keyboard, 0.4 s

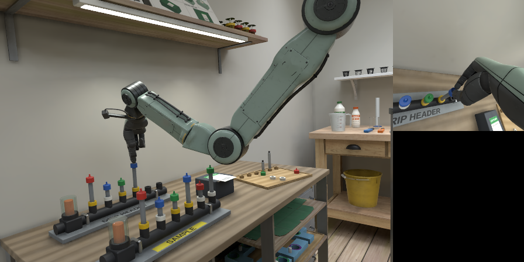R -246 183 1034, -1 100 3, -26 -3 96, 0, tips 20 44 147, 22 67 149, 8 52 88, -13 48 79. Base. Camera 378, -1 10 100, 100 6 0

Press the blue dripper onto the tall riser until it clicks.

> f14 s1 thumb 0 -2 1 index 0 3 2 middle 0 0 2 ring 0 0 1
